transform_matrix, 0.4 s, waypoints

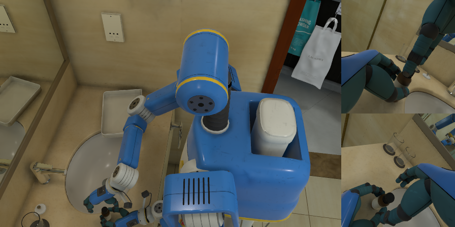R 422 110 113, 0 0 -100, 97 25 0, 78, tips 15 0 124, 24 94 125, 6 93 125. L 418 114 55, 87 -37 -33, -42 -90 -9, 25, tips 15 -26 124, 21 -66 125, 4 -67 125. Base. Camera 106 561 1274, 8 -63 -78, -99 -12 0
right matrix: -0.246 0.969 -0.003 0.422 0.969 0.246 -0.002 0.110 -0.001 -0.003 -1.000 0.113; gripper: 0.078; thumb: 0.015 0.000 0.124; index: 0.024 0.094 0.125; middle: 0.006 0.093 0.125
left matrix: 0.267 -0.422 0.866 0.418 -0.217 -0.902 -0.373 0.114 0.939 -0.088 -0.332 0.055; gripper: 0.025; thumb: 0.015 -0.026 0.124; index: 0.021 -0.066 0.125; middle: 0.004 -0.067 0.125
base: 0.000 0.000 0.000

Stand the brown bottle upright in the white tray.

right matrix: -0.246 0.969 -0.002 0.422 0.969 0.246 -0.001 0.110 0.000 -0.003 -1.000 0.104; gripper: 0.043; thumb: 0.015 0.019 0.124; index: 0.024 0.075 0.126; middle: 0.006 0.073 0.125
left matrix: 0.267 -0.422 0.867 0.418 -0.217 -0.902 -0.372 0.114 0.939 -0.089 -0.332 0.055; gripper: 0.011; thumb: 0.017 -0.045 0.119; index: 0.021 -0.053 0.121; middle: 0.004 -0.060 0.123
